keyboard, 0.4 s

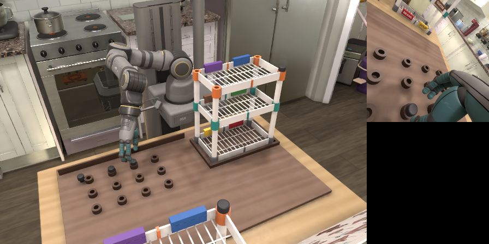R -177 595 689, 0 100 0, -28 0 -96, 42, tips 13 12 105, 20 66 106, 5 67 106. Base. Camera 663, -2 57 82, 100 3 0

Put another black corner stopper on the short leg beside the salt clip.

> f13 s1 x11 thumb 0 5 0 index 0 -6 0 middle 0 -6 0
